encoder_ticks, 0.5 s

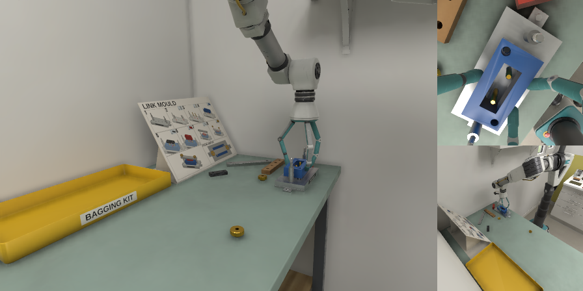R joints 112 58 103 112 -89 -57 86, -105 -578 51, 0 0 -100, -28 96 0, 54, tips 0 -45 199, 21 17 198, -22 17 198. Torso joints 442. Base. Camera 626 -147 309, -64 -73 -22, -75 66 -4
3324,2705,3217,3318,1030,1400,3024,54,0,-45,199,21,17,198,-22,17,198,442,0,0,2048

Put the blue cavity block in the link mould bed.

3323,2714,3230,3312,1037,1412,3020,39,0,-21,195,19,-1,195,-22,1,196,442,0,0,2048
